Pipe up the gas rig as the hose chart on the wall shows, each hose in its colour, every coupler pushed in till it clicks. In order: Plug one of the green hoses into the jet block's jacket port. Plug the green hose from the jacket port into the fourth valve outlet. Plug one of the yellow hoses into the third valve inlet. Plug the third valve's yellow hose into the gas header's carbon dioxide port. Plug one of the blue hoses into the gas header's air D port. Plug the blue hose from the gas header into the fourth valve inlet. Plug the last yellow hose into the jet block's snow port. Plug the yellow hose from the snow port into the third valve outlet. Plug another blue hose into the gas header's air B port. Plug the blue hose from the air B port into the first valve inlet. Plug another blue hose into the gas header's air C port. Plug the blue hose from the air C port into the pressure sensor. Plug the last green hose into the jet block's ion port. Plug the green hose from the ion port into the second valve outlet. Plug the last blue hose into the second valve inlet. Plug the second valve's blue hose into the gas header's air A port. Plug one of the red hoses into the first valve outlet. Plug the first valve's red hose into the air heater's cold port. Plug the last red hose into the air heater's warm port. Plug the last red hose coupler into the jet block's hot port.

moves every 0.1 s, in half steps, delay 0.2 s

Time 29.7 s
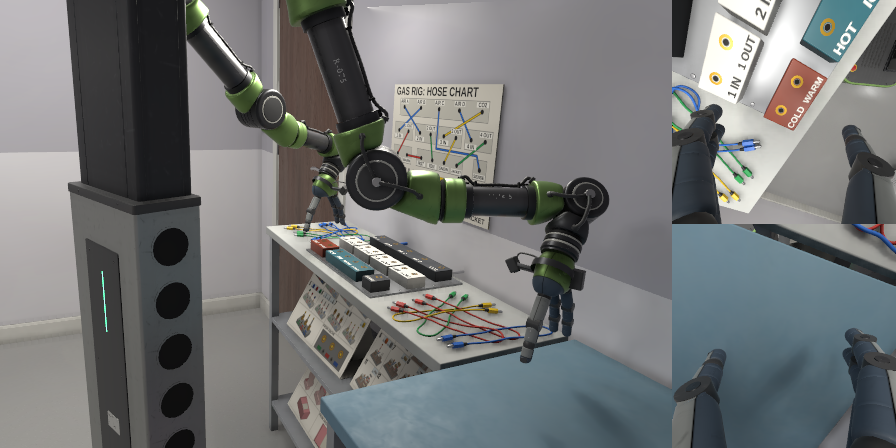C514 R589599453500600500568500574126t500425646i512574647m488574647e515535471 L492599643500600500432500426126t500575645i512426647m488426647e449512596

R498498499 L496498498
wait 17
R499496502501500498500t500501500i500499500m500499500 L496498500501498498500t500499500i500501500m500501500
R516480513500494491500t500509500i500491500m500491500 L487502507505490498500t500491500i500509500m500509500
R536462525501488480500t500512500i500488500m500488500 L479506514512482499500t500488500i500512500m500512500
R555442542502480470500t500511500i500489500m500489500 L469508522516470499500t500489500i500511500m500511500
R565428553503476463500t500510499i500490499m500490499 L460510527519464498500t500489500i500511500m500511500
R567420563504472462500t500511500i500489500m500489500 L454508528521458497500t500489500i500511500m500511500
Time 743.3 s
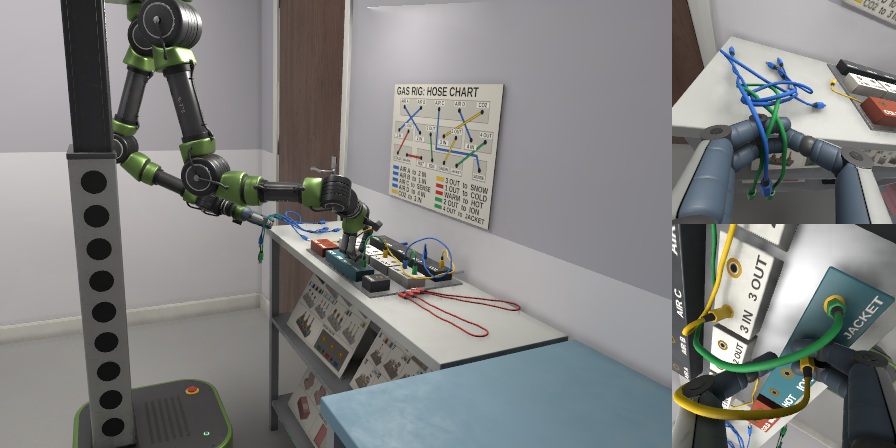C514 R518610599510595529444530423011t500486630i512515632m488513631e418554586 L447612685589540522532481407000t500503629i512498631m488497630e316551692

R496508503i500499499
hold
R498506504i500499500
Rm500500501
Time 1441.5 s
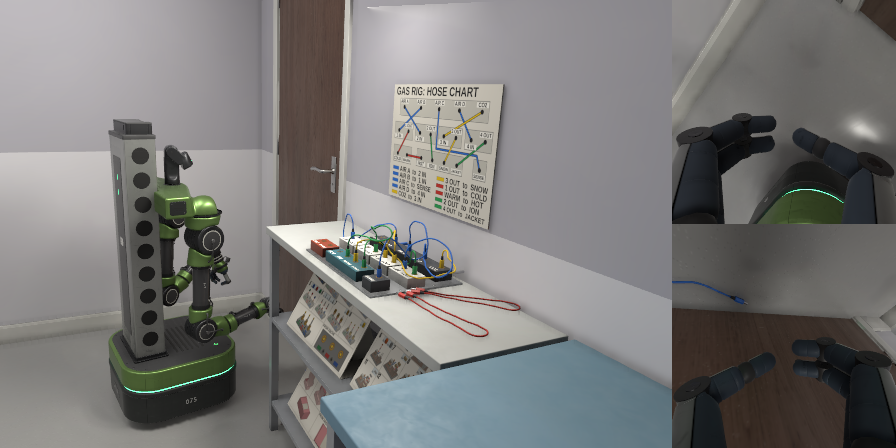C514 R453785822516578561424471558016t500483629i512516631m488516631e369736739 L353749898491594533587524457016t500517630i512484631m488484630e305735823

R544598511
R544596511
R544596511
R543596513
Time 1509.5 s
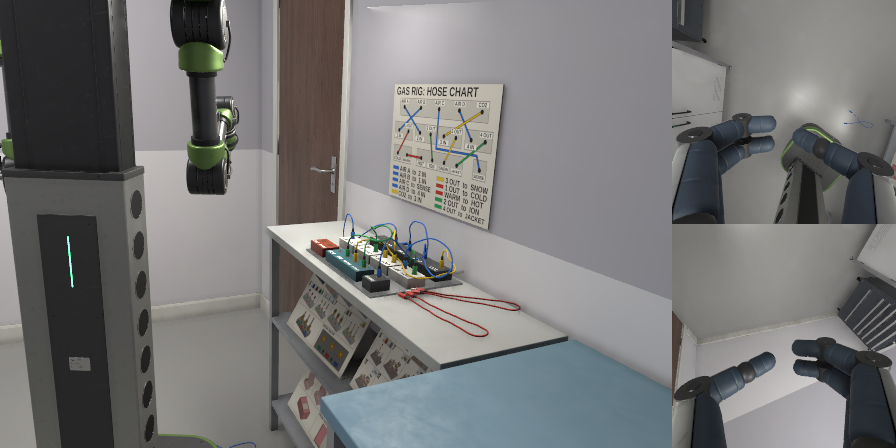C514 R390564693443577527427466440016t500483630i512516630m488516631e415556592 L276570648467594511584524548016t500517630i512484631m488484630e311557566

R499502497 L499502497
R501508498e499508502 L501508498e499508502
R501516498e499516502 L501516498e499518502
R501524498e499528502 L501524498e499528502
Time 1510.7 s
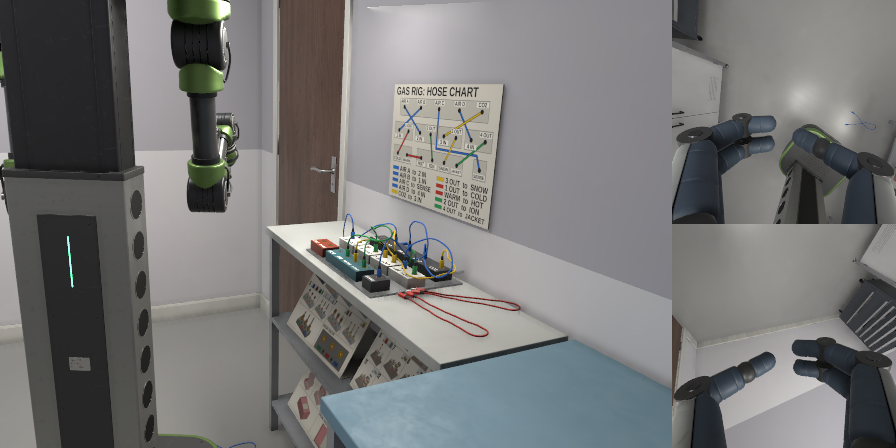C514 R390580693443577527427466440016t500483630i512516630m488516631e415571592 L276586648467594511584524548016t500517630i512484631m488484630e312571565

R501554498e500554500 L501554498e500554500
R501552498e499554502 L501554498e500554500
R501550498e499554502 L501550498e499556502
R501552498e499554502 L501552498e499556502
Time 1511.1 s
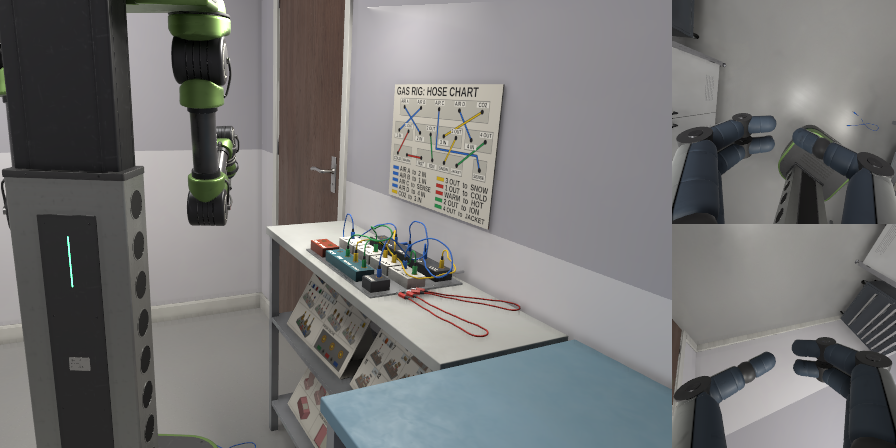C514 R390588693443577527427466440016t500483630i512516630m488516631e415577591 L276594648467594511584524548016t500517630i512484631m488484630e312577565

R501554498e500556500 L501552498e499556502
R501554498e499556502 L501554498e499556502
R499554497e500556500 L499556497e499556502
R499552497e499556502 L498554499e499556502
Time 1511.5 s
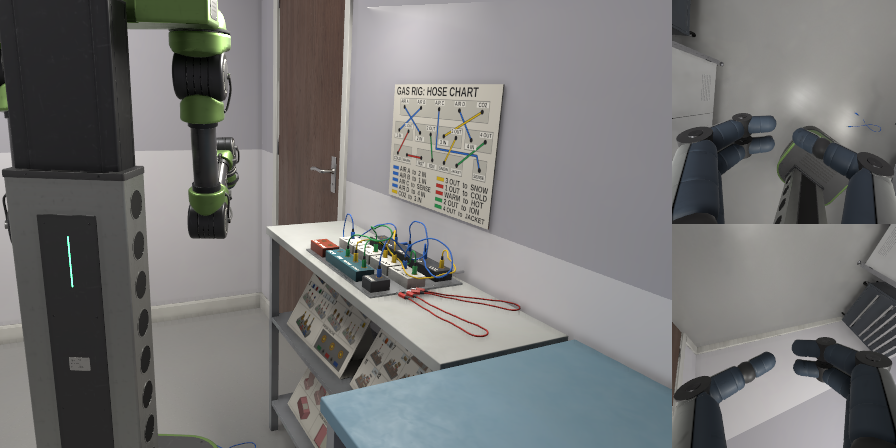C514 R390597693443577527427466440016t500483630i512516630m488516631e415586592 L276603648467594511584524548016t500517630i512484631m488484630e312586565

R499556497e500556500 L498556499e500556500
R501554498e500556500 L501554498e499556502
R501554498e499556502 L501554498e499556502
R501556498e500556500 L501556498e500556500
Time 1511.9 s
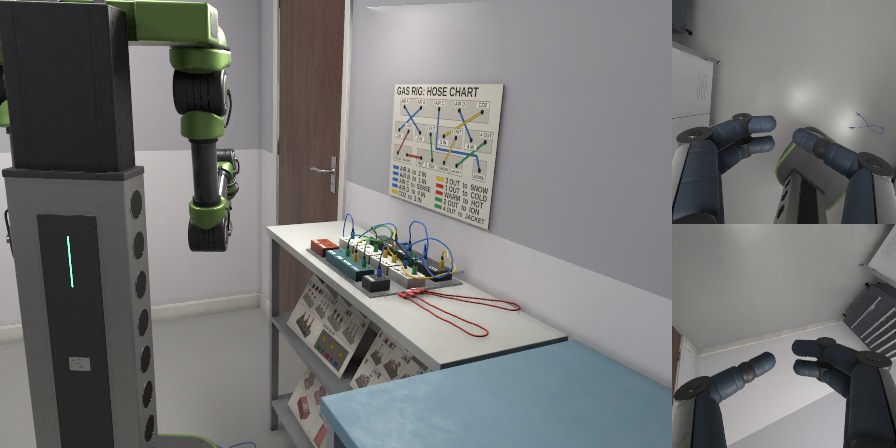C514 R390606693443577527427466440016t500483630i512516630m488516631e415596591 L276612648467594511584524548016t500517630i512484631m488484630e312595565

R501554498e500556500 L501554498e500556500
R501554498e499556502 L501554498e500556500
R501552498e499556502 L501552498e499556502
R500554500e499556502 L501554498e500556500
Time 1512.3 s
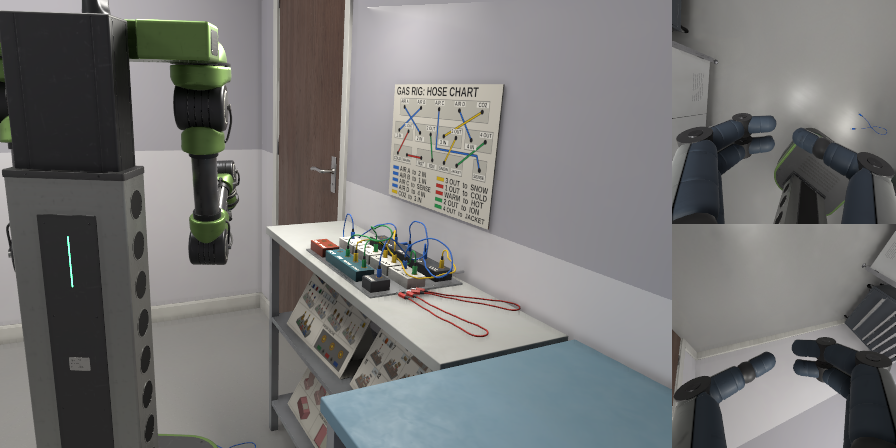C514 R390615693443577527427466440016t500483630i512516630m488516631e415605591 L276621648467594511584524548016t500517630i512484631m488484630e312605565

R500554500e499556502 L501554498e499556502
R498556499e500556500 L499556497e500556500
R499554497e500556500 L499554497e499556502
R499556497e500556500 L499556497e500556500
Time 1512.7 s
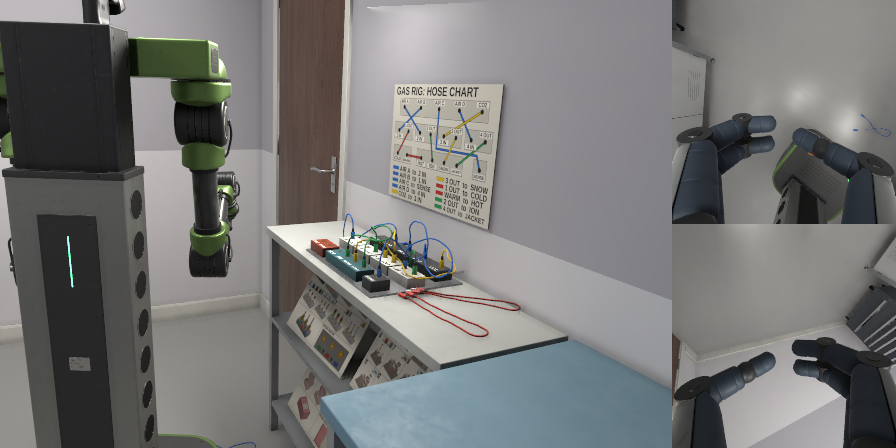C514 R390626693443577527427466440016t500483630i512516630m488516631e415616592 L276631648467594511584524548016t500517630i512484631m488484630e312616565

R501556498e500556500 L500556500e500556500
R501554498e499556502 L500554500e499556502
R501552498e499556502 L500552500e499556502
R501554498e500556500 L501554498e500556500
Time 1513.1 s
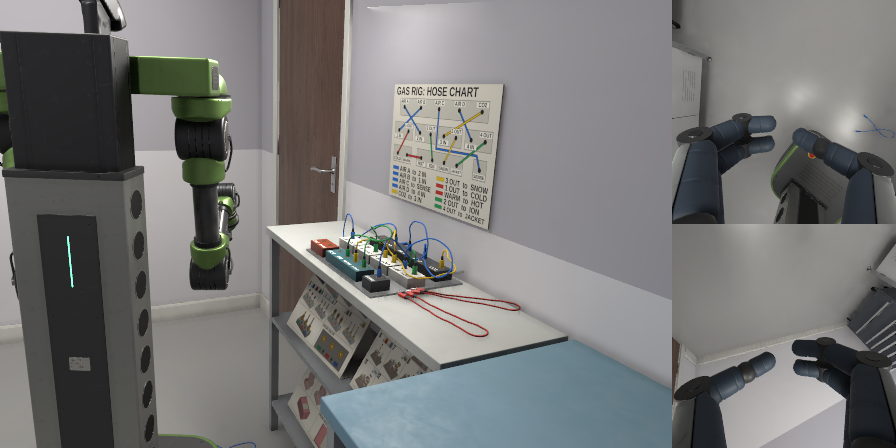C514 R389634693443577527427466440016t500483630i512516630m488516631e415623592 L276640648467594511584524548016t500517630i512484631m488484630e312623565

R501554498e500556500 L501554498e500556500
R501556498e500556500 L501556498e500556500
R501554498e500556500 L501556498e500556500
R501554498e499556502 L501554498e499556502
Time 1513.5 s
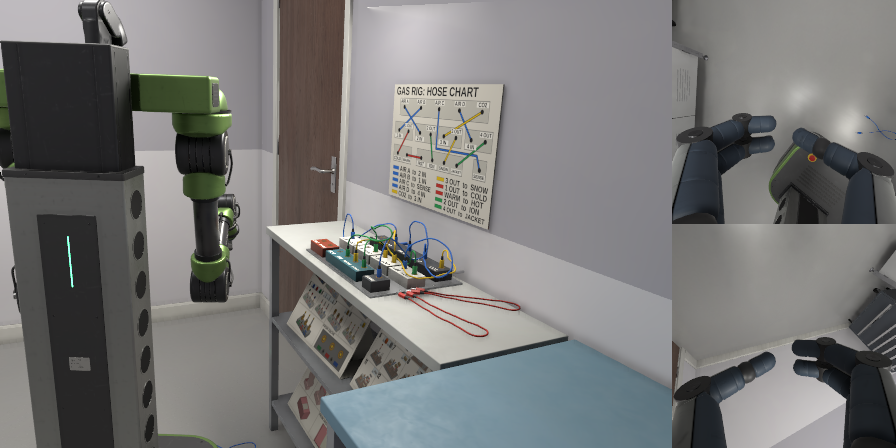C514 R390643693443577527427466440016t500483630i512516630m488516631e415632592 L276649648467594511584524548016t500517630i512484631m488484630e312632565

R500552500e499556502 L501554498e499556502
R500554500e499556502 L501554498e499556502
R498554499e500556500 L498554499e499556502
R499552497e500556500 L498552499e499556502
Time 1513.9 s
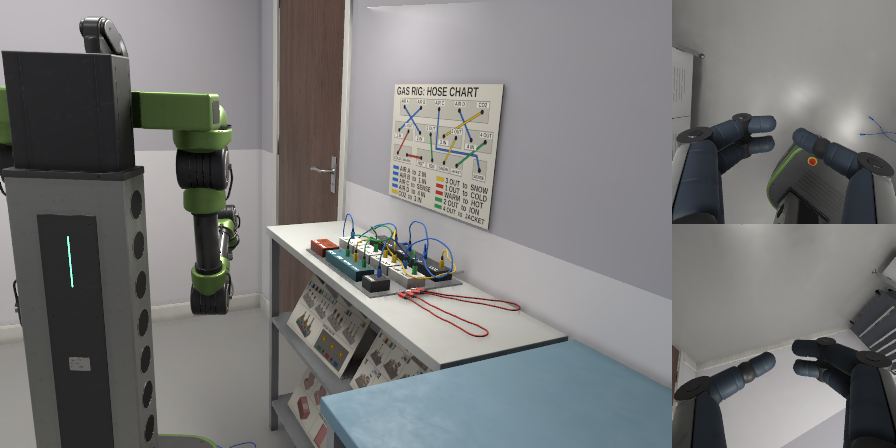C514 R390652693443577527427466440016t500483630i512516630m488516631e415641592 L276658648467594511584524548016t500517630i512484631m488484630e312641565

R499546497e501554503 L499548497e497556505
R501540498e499552506 L501540498e496554507
R501532498e499542506 L501532498e497544505
R501522498e500528504 L501522498e498530504
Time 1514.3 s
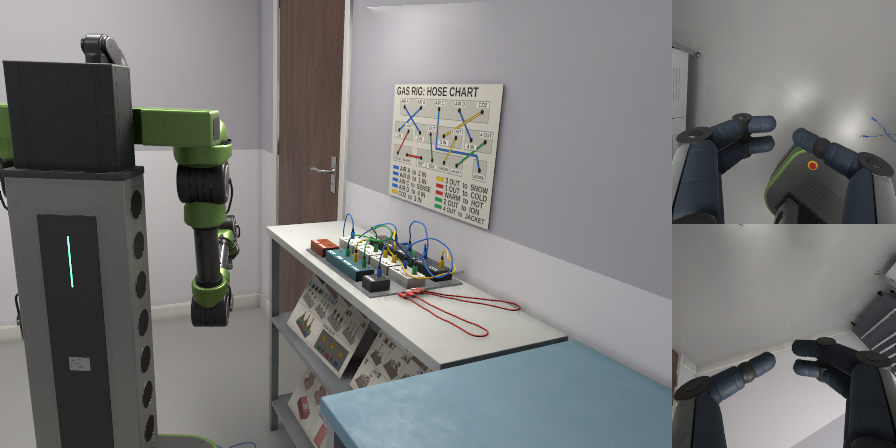C514 R389660693443577527427466440016t500483630i512516630m488516631e415650592 L276666648467594511584524548016t500517630i512484631m488484630e312650565

R501514498 L501514498e499516502
hold
hold
hold
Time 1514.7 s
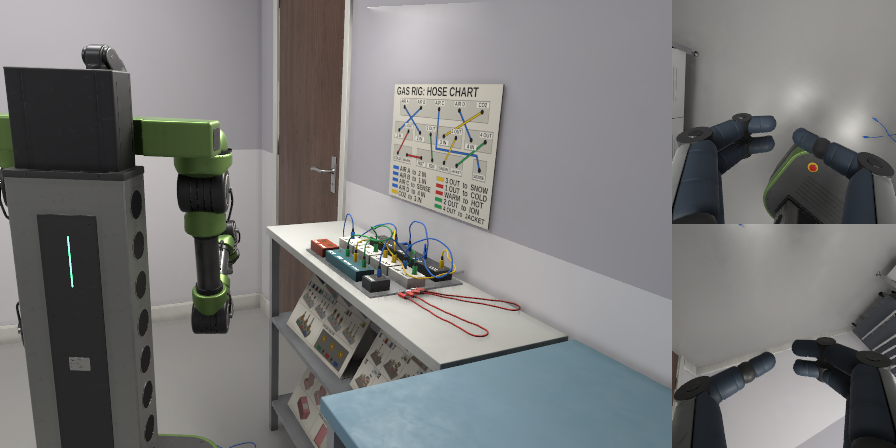C514 R390664693443577527427466440016t500483630i512516630m488516631e415656593 L276670648467594511584524548016t500517630i512484631m488484630e311657566

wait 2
R500506500e500506500 L501506498e500506500
R500516500e500516500 L501516498e500516500
R501526498e500526500 L500526500e500526500
R501536498e500538500 L500536500e499538502
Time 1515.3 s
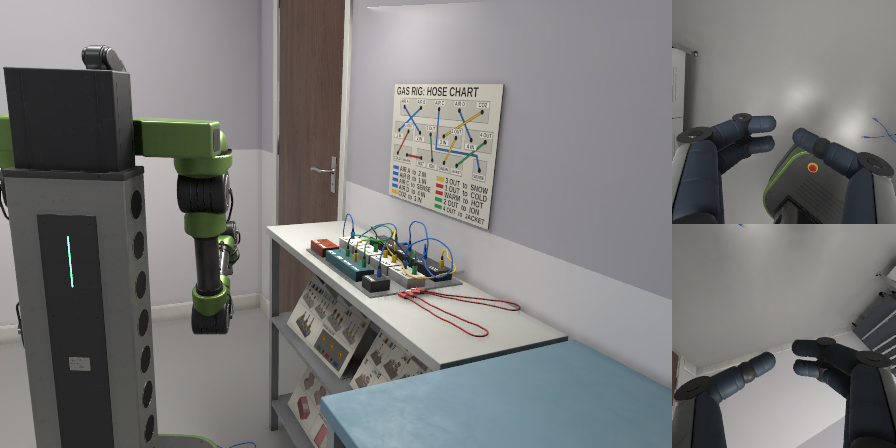C514 R390665693443577527427466440016t500483630i512516630m488516631e415657592 L276671648467594511584524548016t500517630i512484631m488484630e311657566

R499544497e500546500 L500546500e499546502
R499554497e501552498 L499556497e501552498
R498564499e500556496 L499564497e503554495
R500566500e500556496 L499566497e504554493
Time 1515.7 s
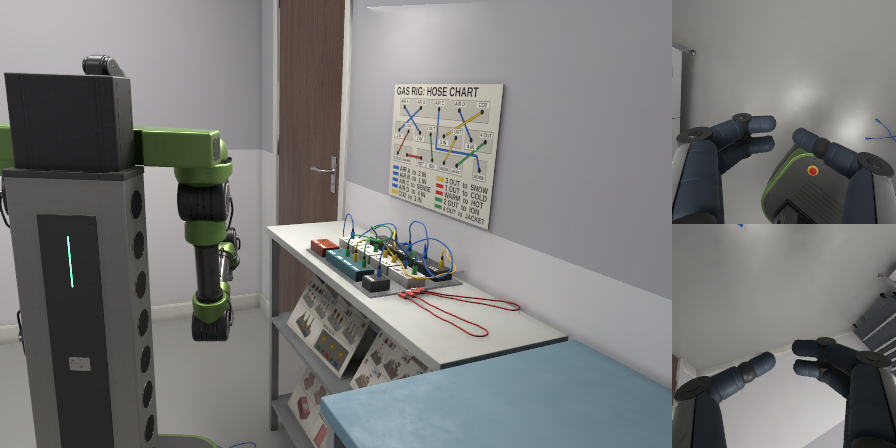C514 R390672693443577527427466440016t500483630i512516630m488516631e415664592 L276678648467594511584524548016t500517630i512484631m488484630e312664566

R500562500e499556497 L501562498e502554496
R501556498e500556500 L500556500e500554500
R501552498e500556500 L500552500e499556502
R501552498e500556500 L500552500e499556502
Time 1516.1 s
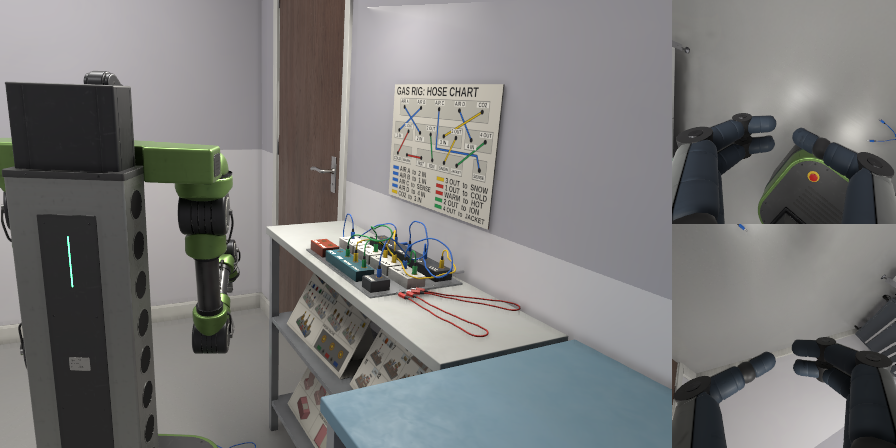C514 R389682693443577527427466440016t500483630i512516630m488516631e415671592 L276688648467594511584524548016t500517630i512484631m488484630e312671565

R501554498e500556500 L501554498e500556500
R500556500e500556500 L501556498e501556498
R500556500e500556500 L501556498e500556500
R500556500e500556500 L500556500e500556500
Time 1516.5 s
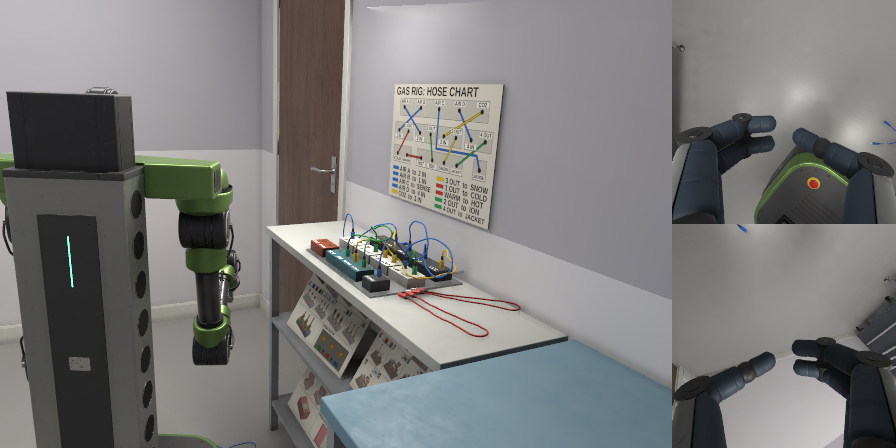C514 R390691693443577527427466440016t500483630i512516630m488516631e415680592 L276697648467594511584524548016t500517630i512484631m488484630e312680565

R501554498e500556500 L500554500e500556500
R501552498e500556500 L500552500e499556502
R501554498e500556500 L501554498e500556500
R500554500e499556502 L501554498e500556500
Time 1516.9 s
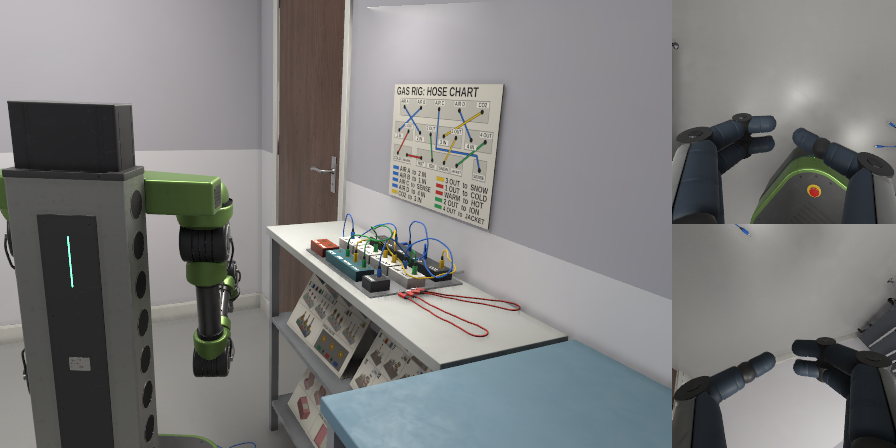C514 R390701693443577527427466440016t500483630i512516630m488516631e415692592 L276707648467594511584524548016t500517630i512484631m488484630e312691565

R500556500e500556500 L501556498e500556500
R500554500e500556500 L500554500e499556502
R499554497e500556500 L500556500e500556500
R499552497e500556500 L500554500e499556502
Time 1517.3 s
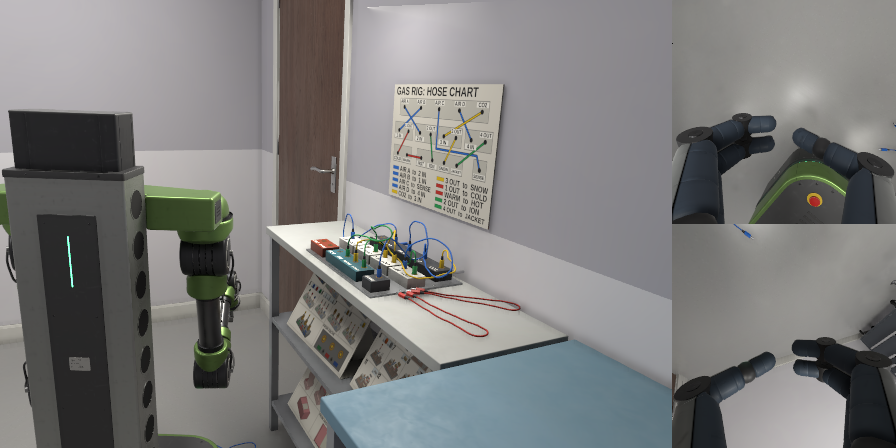C514 R390709693443577527427466440016t500483630i512516630m488516631e415698592 L276715648467594511584524548016t500517630i512484631m488484630e312698565

R499554497e500556500 L499554497e500556500
R500554500e500556500 L499554497e500556500
R500554500e500556500 L501554498e500556500
R500556500e500556500 L500556500e500556500
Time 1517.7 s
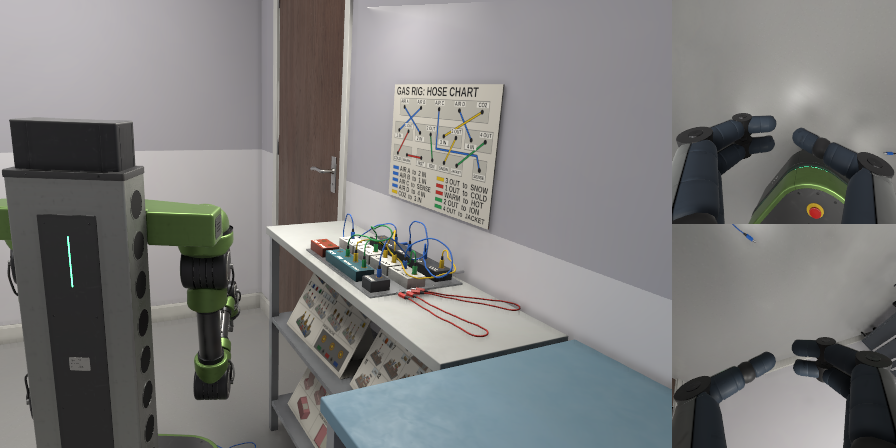C514 R390718693443577527427466440016t500483630i512516630m488516631e415708592 L276724648467594511584524548016t500517630i512484631m488484630e312707565

R501554498e500556500 L500554500e499556502
R501556498e500556500 L500556500e500556500
R501554498e500556500 L500554500e499556502
R500554500e500556500 L501554498e500556500
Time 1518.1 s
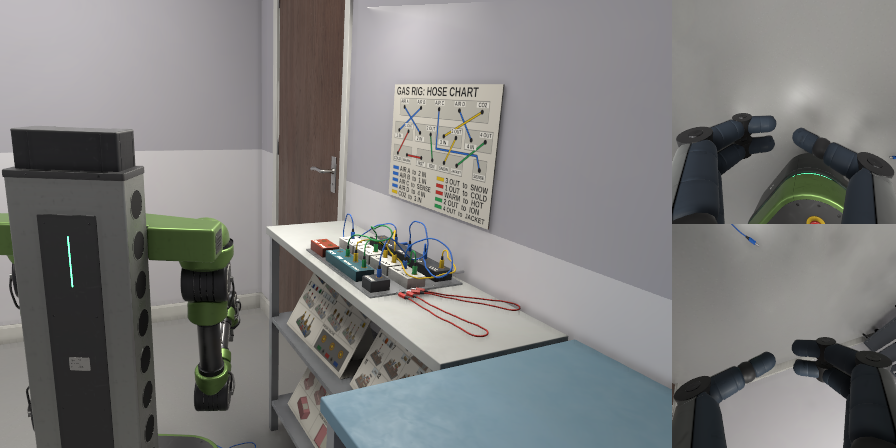C514 R390727693443577527427466440016t500483630i512516630m488516631e415717592 L276733648467594511584524548016t500517630i512484631m488484630e312717565

R500554500e500556500 L501554498e500556500
R500552500e499556502 L501552498e499556502
R500546500e500556504 L500546500e497556505
R500536500e499550506 L500536500e496552507
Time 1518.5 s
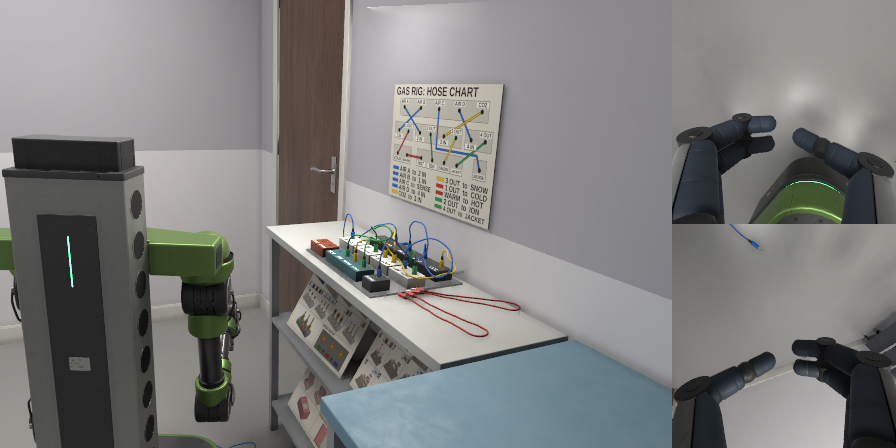C514 R390736693443577527427466440016t500483630i512516630m488516631e415726592 L276742648467594511584524548016t500517630i512484631m488484630e312726565

R500526500e500536504 L500526500e496538507
Re499522502 L501516498e498522504
hold
hold
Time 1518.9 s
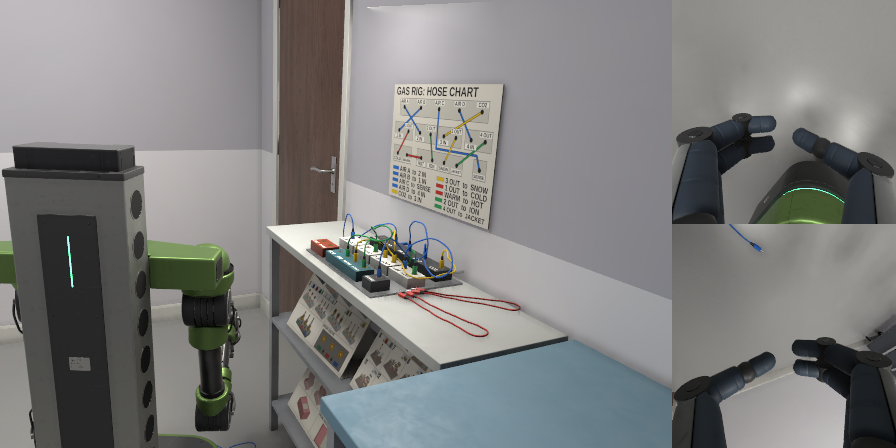C514 R390743693443577527427467440016t500483630i512516630m488516631e415735593 L276748648467594511584524548016t500517630i512484631m488484630e311735566

R501502498
hold
hold
hold
R490534497500496500500
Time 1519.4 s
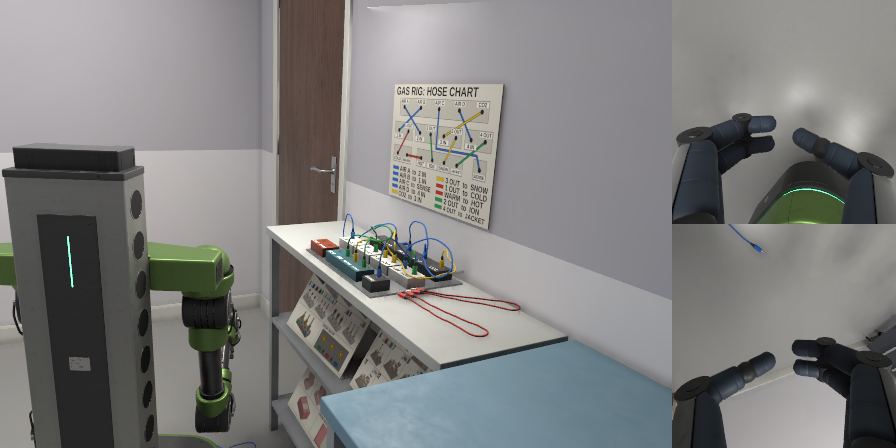C514 R390743693443577527427466440016t500483630i512516630m488516631e415735593 L276749648467594511584524548016t500517630i512484631m488484630e311735566

R479568496500494500500
R471598494502490501500
R469606495503490499500
R470608493503490499500
R469608495503490499500
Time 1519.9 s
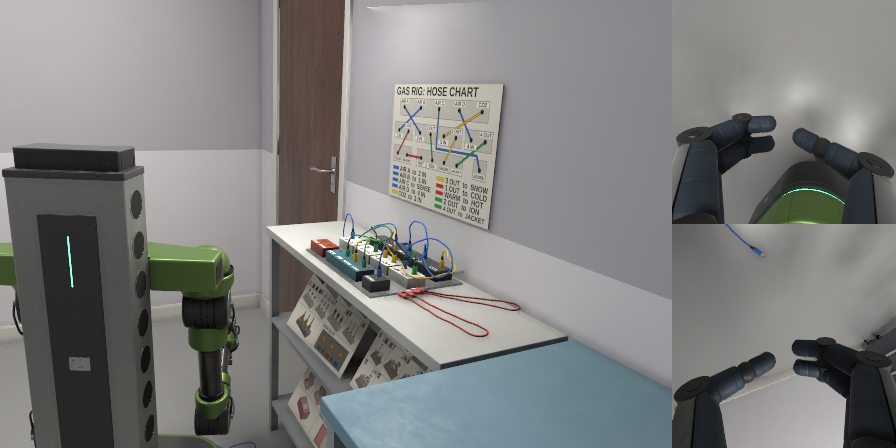C514 R387751693442577525429466438016t500483630i512516630m488516631e415736589 L276749648467594511584524548016t500517630i512484631m488484630e311735566

R470608493503488499500
R471608494503488499500
R471608494503488499500
R473608495503486499500
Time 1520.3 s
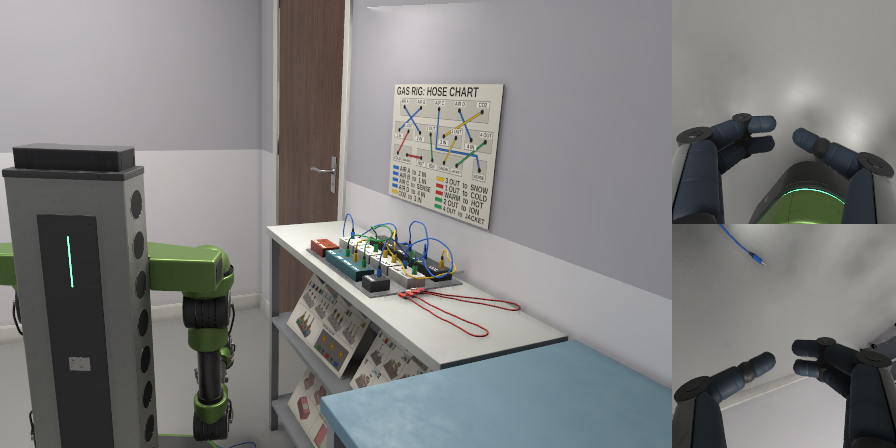C514 R381772692441578521433468433016t500483630i512516630m488516631e415736584 L276749648467594511584524548016t500517630i512484631m488484630e311735566

R473608495503486499500
R475608496503486499500
R476610494503486499500
R478610495503484499500
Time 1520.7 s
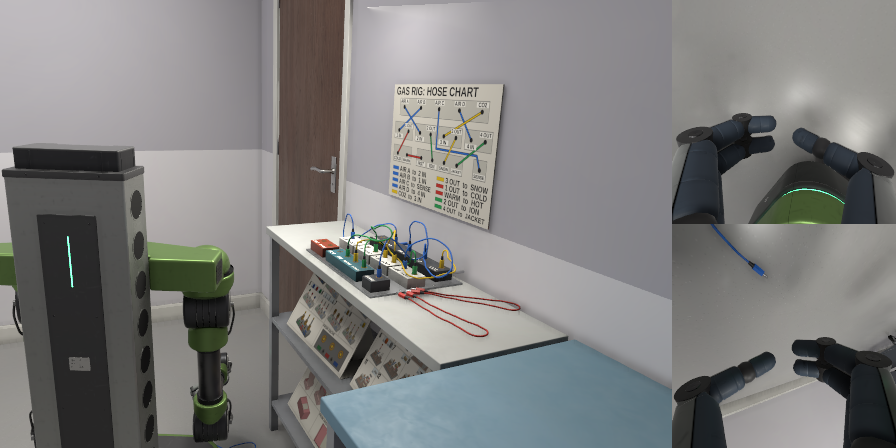C514 R377787691440578518438468428016t500483630i512516630m488516631e415736584 L276749648467594511584524548016t500517630i512484631m488484630e311735566

R479610496504482500500
R483610498504480500500
R486610497504478500500
R489602499503478499500
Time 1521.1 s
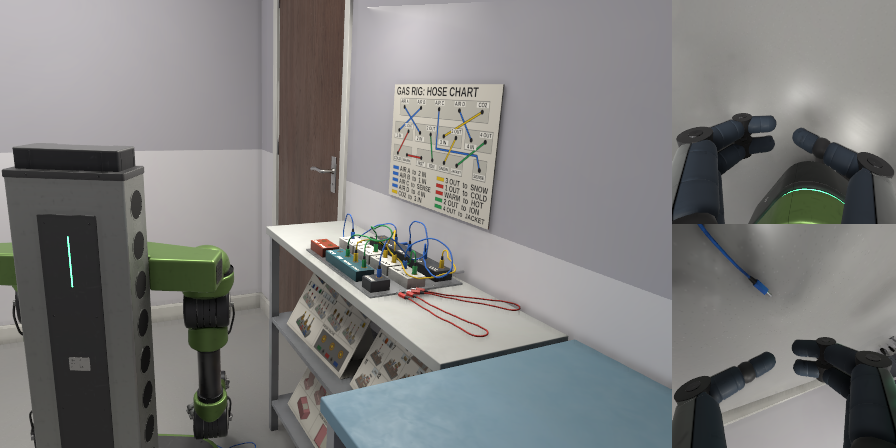C514 R373808691438577512446470421016t500483630i512516630m488516631e414736589 L276749648467594511584524548016t500517630i512484631m488484630e311735566

R496574500503484499500
hold
R500514500
hold
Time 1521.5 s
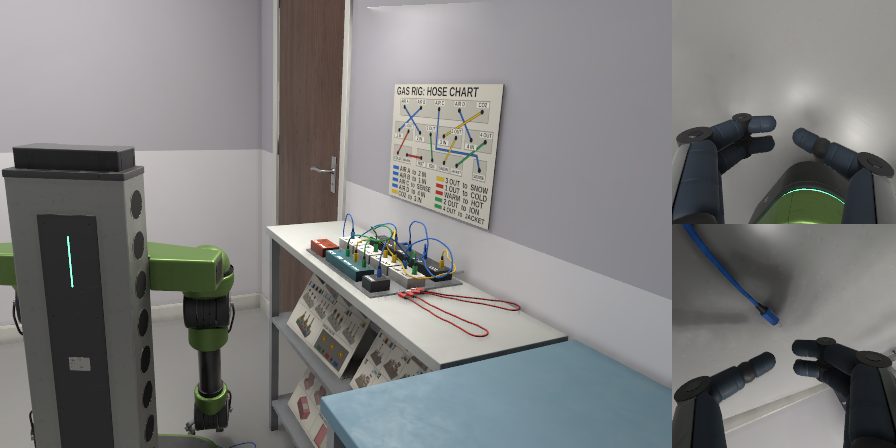C514 R371823690437577507455471416016t500483630i512516630m488516631e412734597 L276749648467594511584524548016t500517630i512484631m488484630e311735566

hold
hold
hold
hold
hold
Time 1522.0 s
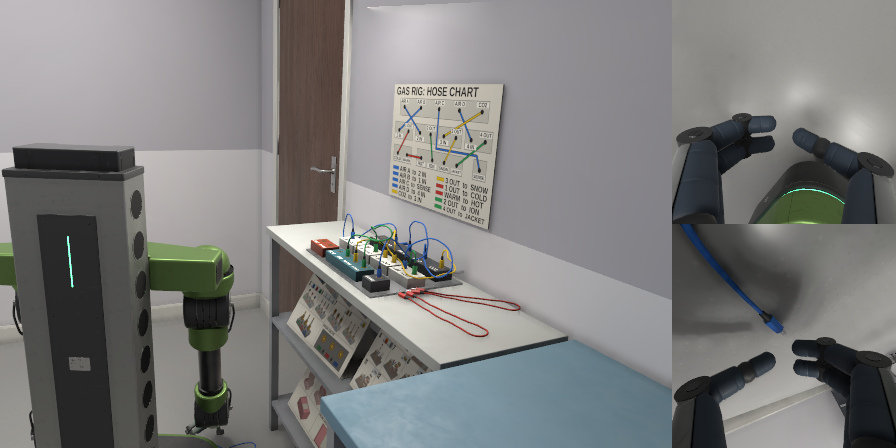C514 R371825690437577506456471415016t500483630i512516630m488516631e412734598 L276749648467594511584524548016t500517630i512484631m488484630e311735566

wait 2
R503512499500496500500
R505524496500494500500
R505536494500490500500
R505538494500490500500
R504530497
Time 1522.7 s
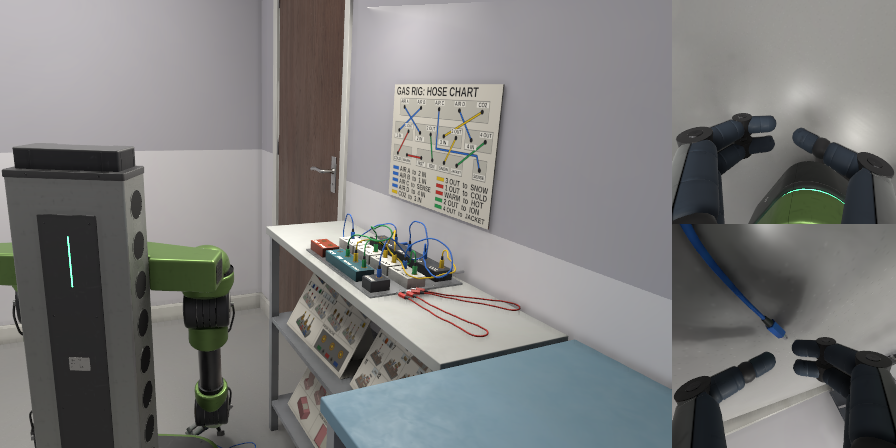C514 R372828690437577504458471414016t500483630i512516630m488516631e412734600 L276749648467594511584524548016t500517630i512484631m488484630e311735566

R503520499501496498500
R500514500
R500510500
hold
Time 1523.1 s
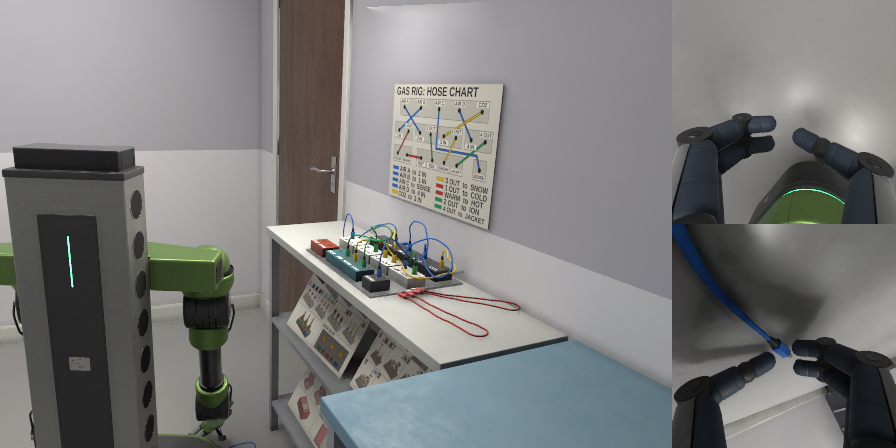C514 R372832689437578503461472412016t500483630i512516630m488516631e412733604 L276749648467594511584524548016t500517630i512484631m488484630e311735566

hold
hold
R500502500497500501500t500504500i500496500m500495500
R500504500t500505500i500495500
R499504502495500502500t500505500m500494499
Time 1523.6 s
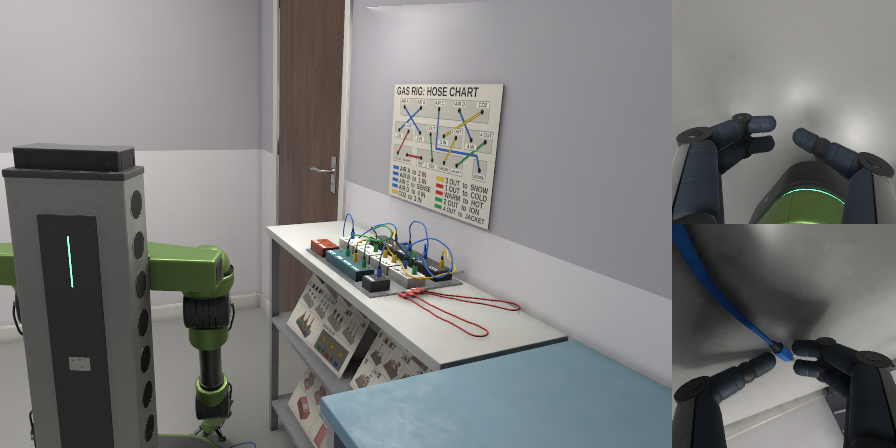C514 R372833689437578503461472412015t500483629i512516630m488516631e411732605 L276749648467594511584524548016t500517630i512484631m488484630e311735566

R499504502493498501500t500505500i500495500m500494499
R498504504t500499501i500499500m500495500
R499506502493500501500m500495500
R497506501496500500500i500499500m500495500
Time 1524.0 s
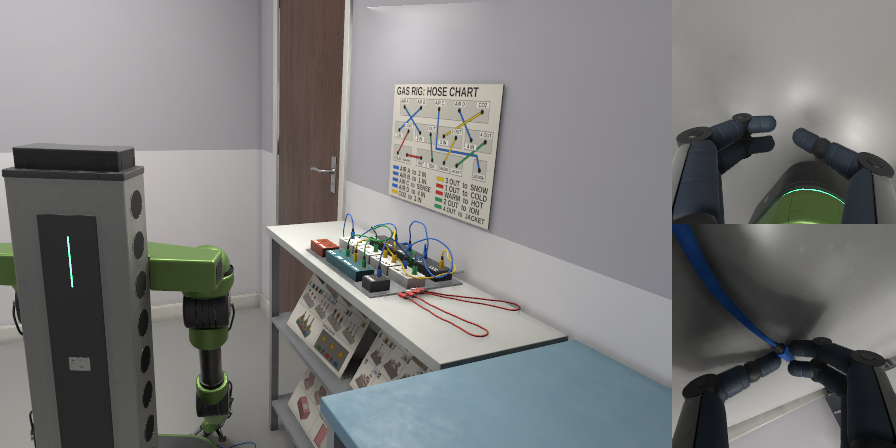C514 R372833690437578500462469413005t500489629i512513631m488509630e411732607 L276749648467594511584524548016t500517630i512484631m488484630e311735566

Rt500501500i500498499m500500499
R498504499t500501500
hold
Rm500501500
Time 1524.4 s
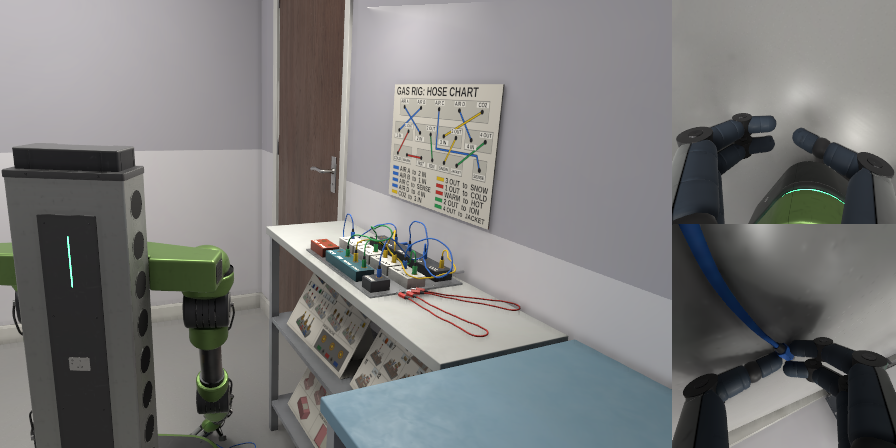C514 R372834690437578498462467414003t500490628i512514630m488506630e411731609 L276749648467594511584524548016t500517630i512484631m488484630e311735566

Ri500496500
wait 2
Rt500502499i500494498m500498499
Rt500506497i500491497m500495498
Rt500508495i500489495m500494496
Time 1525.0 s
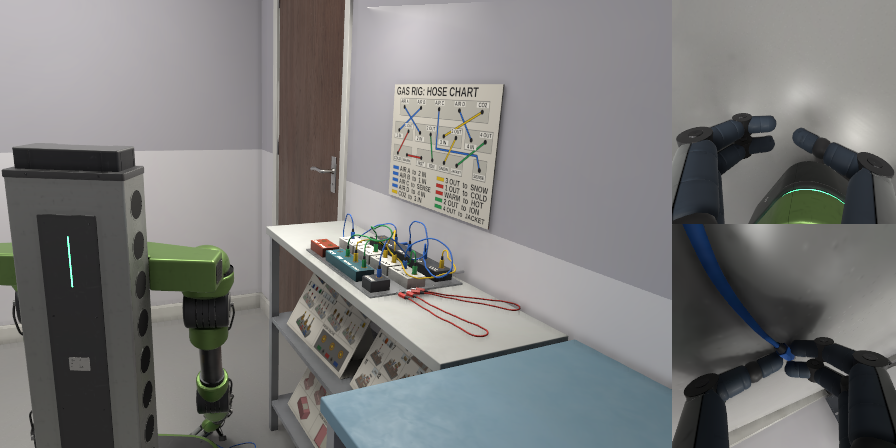C514 R372834690437578498462467414003t500490628i512514630m488507630e411731610 L276749648467594511584524548016t500517630i512484631m488484630e311735566

Ri500489496m500495497
R498496499t500506497
R498488499m500498500
R498478499i500488495
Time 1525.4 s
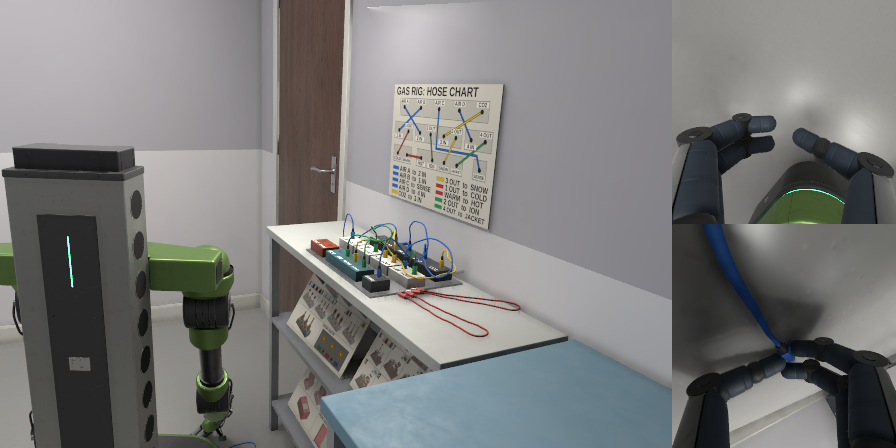C514 R372834690437578498462466414000t500493626i512514630m488503627e411731610 L276749648467594511584524548016t500517630i512484631m488484630e311735566

R500470500t500504499i500489495m500499500
R499470502t500503499i500490495m500500501
R500476500t500503499
R500482500
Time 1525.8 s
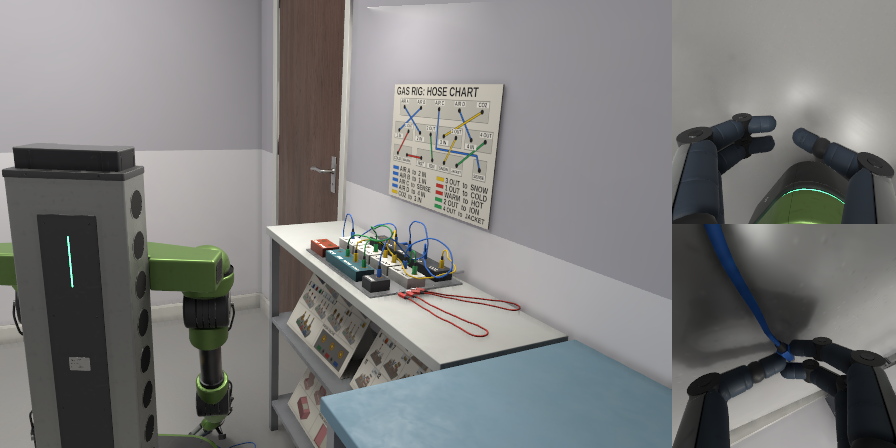C514 R372831690437578498462467414000t500493627i512513631m488503628e411732607 L276749648467594511584524548016t500517630i512484631m488484630e311735566

R500490500
hold
hold
hold
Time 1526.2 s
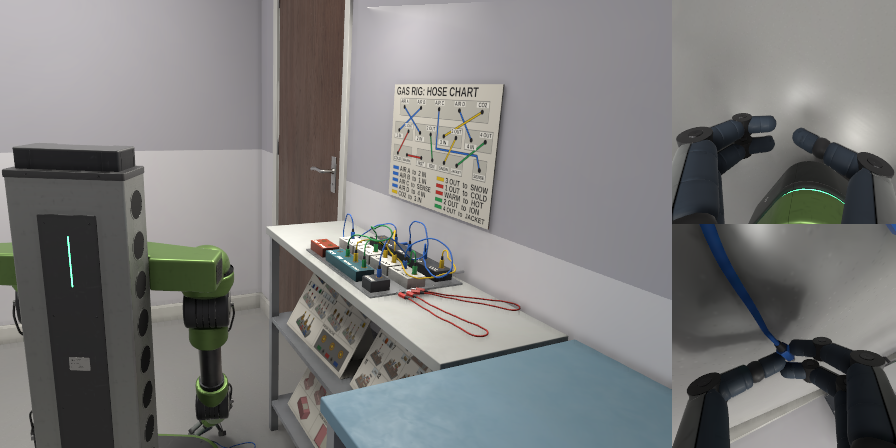C514 R372828690437578498462467414000t500493627i512513632m488503629e412733604 L276749648467594511584524548016t500517630i512484631m488484630e311735566

R498478499500502504500
R494456499503506508500
R488428501503508513500
R485410503504510518500
R484398505505510521500t500503499i500490493
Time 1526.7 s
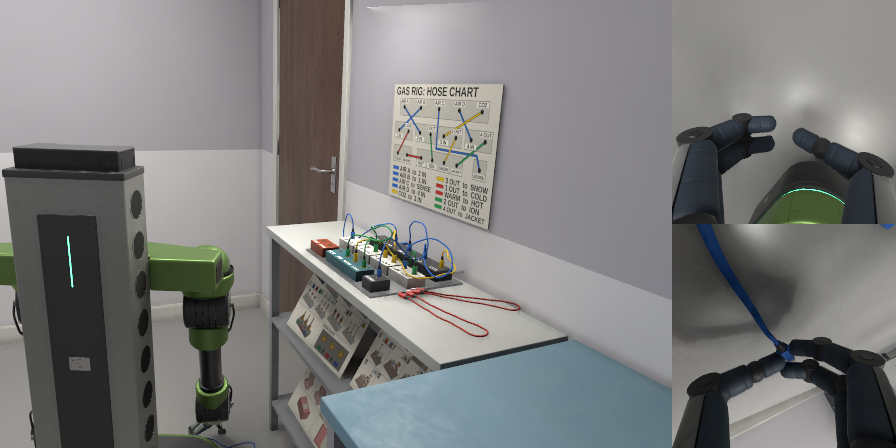C514 R371824690435576499461466414000t500493628i512513632m488503629e412733602 L276749648467594511584524548016t500517630i512484631m488484630e311735566

R486396506504510522500t500504498i500489492m500500499
R485394508505508525500t500505498i500488492m500499499
R484394510504506527500t500506497i500487492
R484394510506506528500m500498499
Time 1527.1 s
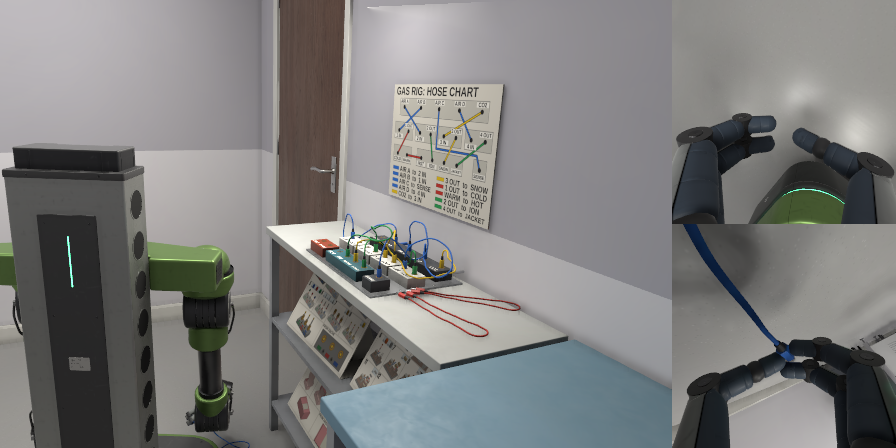C514 R369808691427569505460464416000t500493628i512513631m488503629e414735593 L276749648467594511584524548016t500517630i512484631m488484630e311735566

R485394512506506528500t500507497i500486491
R484396514508504529500t500505498i500487492
R485396517507504530500t500506498i500487491
R484396519507502530500t500503499i500488492m500500501
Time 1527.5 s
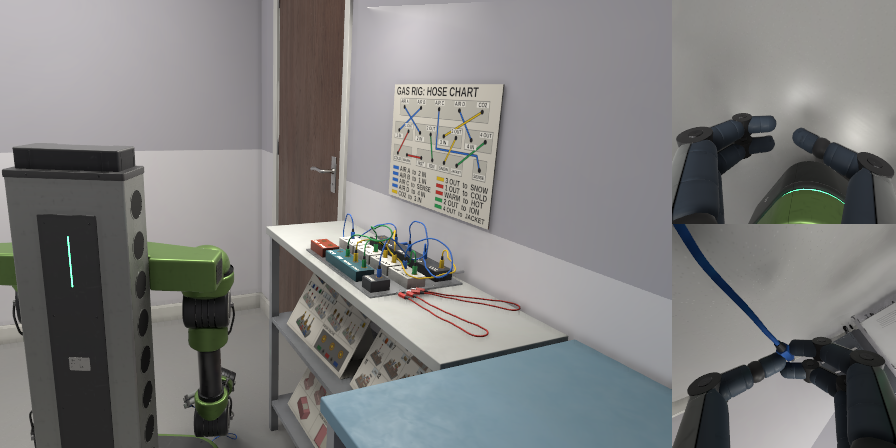C514 R365788693417555511463461416000t500493628i512513631m488503628e415736588 L276749648467594511584524548016t500517630i512484631m488484630e311735566

R484396519507502530500
R486396520509502531500t500503499
R485398521510502534500
R485398521510502534500
